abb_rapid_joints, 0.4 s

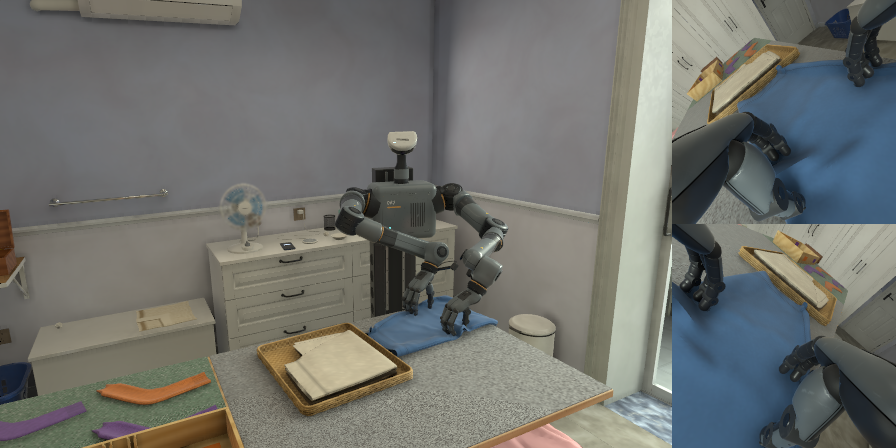R joints 82 35 -98 114 62 -101 163, 485 -44 853, 5 2 -100, 47 -88 1, 68, tips 16 4 124, 27 89 125, 6 90 125, -16 90 121. L joints 62 30 -56 65 92 -60 -41, 657 17 853, -5 -2 -100, -23 97 -1, 51, tips 17 -13 124, 26 -78 125, 6 -83 125, -15 -76 121. Torso joints 639. Base. Camera 2003 -548 1541, -97 12 -22, 13 99 -3
T_ROB_R: MoveAbsJ [81.8,34.9,-98.3,114.1,61.7,-101.1,163.0], vmax, fine, tool0;
T_ROB_R: g_MoveTo 68.4;
T_ROB_R: Set_thumb [16.4,4.4,123.6];
T_ROB_R: Set_index [27.4,89.1,125.0];
T_ROB_R: Set_middle [5.6,89.6,124.8];
T_ROB_R: Set_ring [-16.4,89.7,121.0];
T_ROB_L: MoveAbsJ [62.4,29.7,-56.4,64.9,92.4,-60.5,-40.9], vmax, fine, tool0;
T_ROB_L: g_MoveTo 50.8;
T_ROB_L: Set_thumb [17.2,-13.4,123.9];
T_ROB_L: Set_index [26.4,-78.2,124.8];
T_ROB_L: Set_middle [5.6,-83.2,124.8];
T_ROB_L: Set_ring [-15.2,-76.2,121.4];
Set_torso [639.5];
Set_base [0.0,0.0,0.0];

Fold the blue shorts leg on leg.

T_ROB_R: MoveAbsJ [81.5,34.8,-98.5,113.7,61.5,-100.5,162.9], vmax, fine, tool0;
T_ROB_R: g_MoveTo 59.0;
T_ROB_R: Set_thumb [16.4,9.3,123.6];
T_ROB_R: Set_index [27.4,85.1,125.0];
T_ROB_R: Set_middle [5.6,84.3,124.5];
T_ROB_R: Set_ring [-16.4,84.7,121.0];
T_ROB_L: MoveAbsJ [62.4,29.3,-56.6,64.0,92.5,-60.6,-41.4], vmax, fine, tool0;
T_ROB_L: g_MoveTo 25.1;
T_ROB_L: Set_thumb [18.2,-33.6,120.0];
T_ROB_L: Set_index [25.3,-65.6,122.8];
T_ROB_L: Set_middle [5.6,-71.9,122.9];
T_ROB_L: Set_ring [-15.3,-73.3,121.4];
Set_base [-0.1,0.0,0.0];
